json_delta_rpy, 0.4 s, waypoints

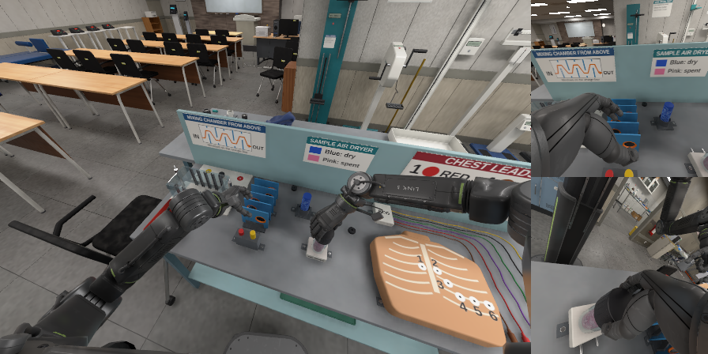R 435 -169 138, 1 0 -100, -51 86 -1, 48, tips 13 9 104, 18 70 105, 3 70 105, -10 64 102, -23 65 92. L 460 82 237, 11 -59 -80, -98 -17 0, 55, tips 13 -6 105, 20 -73 105, 5 -74 105, -8 -34 56, -18 -33 50. Base. Camera 134 5 690, 71 5 -71, 7 -100 0

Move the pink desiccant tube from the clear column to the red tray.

{"right": {"position": {"x": 0.1, "y": 0.9, "z": 0.7}, "rotation": {"roll": 0.3, "pitch": 0.4, "yaw": 60.5}, "grip": 0.41, "thumb": {"thumb_x": 0.4, "thumb_y": 24.1, "thumb_z": -4.5}, "index": {"index_x": -0.6, "index_y": -14.5, "index_z": -1.8}, "middle": {"middle_x": 0.4, "middle_y": -9.4, "middle_z": -1.8}, "ring": {"ring_x": 0.0, "ring_y": -3.3, "ring_z": -1.0}, "little": {"little_x": 0.0, "little_y": 0.3, "little_z": 0.0}}, "left": {"position": {"x": 0.4, "y": 0.2, "z": -0.2}, "rotation": {"roll": -0.1, "pitch": 0.0, "yaw": 0.0}, "thumb": {"thumb_x": 0.1, "thumb_y": 0.3, "thumb_z": 0.0}, "index": {"index_x": 0.0, "index_y": 0.4, "index_z": 0.0}, "middle": {"middle_x": 0.0, "middle_y": -0.1, "middle_z": 0.7}, "ring": {"ring_x": -0.1, "ring_y": -0.8, "ring_z": 0.0}, "little": {"little_x": 0.2, "little_y": -0.1, "little_z": 0.0}}, "base": {"forward": -0.1, "left": 0.1, "turn_left": 0.0}}
